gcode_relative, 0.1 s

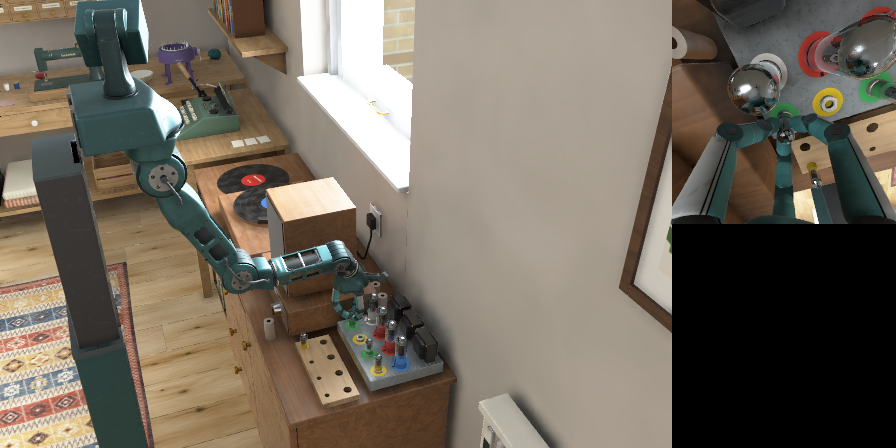R 556 39 73, 1 -4 -100, -79 -61 2, 13, tips 0 -14 152, 14 8 152, -13 7 152. Base. Camera -38 -1359 1295, 31 79 -52, 92 -38 -2

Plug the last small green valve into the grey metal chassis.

G91 G1 X-0.1 Y0.0 Z-6.2 A0.0 B0.0 C0.0 S22.7
